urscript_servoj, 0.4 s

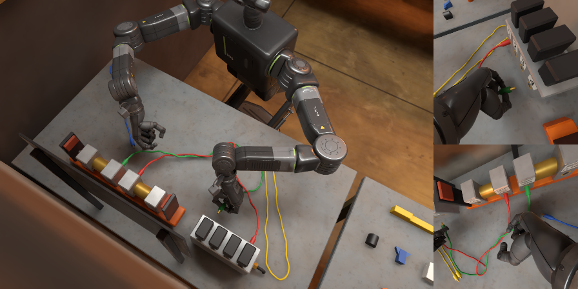R joints 96 20 -72 78 -83 78 -87, 537 61 974, -45 72 -54, 70 -9 -71, 15, tips 18 26 106, 17 68 108, 6 43 74, -10 40 66, -21 39 60. L joints 112 58 -102 104 -107 97 -17, 534 354 901, 45 -18 -88, 30 -89 34, 0, tips 18 -39 104, 18 -62 106, 6 -45 63, -11 -43 56, -22 -42 51. Torso joints 197. Base. Camera 748 528 1943, -32 -30 -90, -72 69 2
servoj([1.6734, 0.3409, -1.2559, 1.3630, -1.4448, 1.3573, -1.5239]) # right
rq_move(216) # right
set_thumb([0.018, 0.026, 0.106]) # right
set_index([0.017, 0.068, 0.108]) # right
set_middle([0.006, 0.043, 0.074]) # right
set_ring([-0.010, 0.040, 0.066]) # right
set_little([-0.021, 0.039, 0.060]) # right
servoj([1.9530, 1.0111, -1.7769, 1.8222, -1.8701, 1.6952, -0.2921]) # left
rq_move(255) # left
set_thumb([0.018, -0.039, 0.104]) # left
set_index([0.018, -0.062, 0.106]) # left
set_middle([0.006, -0.045, 0.063]) # left
set_ring([-0.011, -0.043, 0.056]) # left
set_little([-0.022, -0.042, 0.051]) # left
set_torso([0.197])
set_base([0.000, 0.000, 0.0000])

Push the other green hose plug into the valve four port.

servoj([1.6731, 0.3417, -1.2556, 1.3635, -1.4446, 1.3572, -1.5242]) # right
set_middle([0.006, 0.044, 0.074]) # right
servoj([1.9533, 0.9507, -1.7939, 1.9098, -1.9133, 1.7569, -0.2403]) # left
set_thumb([0.021, -0.056, 0.093]) # left
set_index([0.022, -0.043, 0.093]) # left
set_middle([0.006, -0.044, 0.064]) # left
set_ring([-0.011, -0.044, 0.055]) # left
set_base([0.000, 0.000, -0.0001])
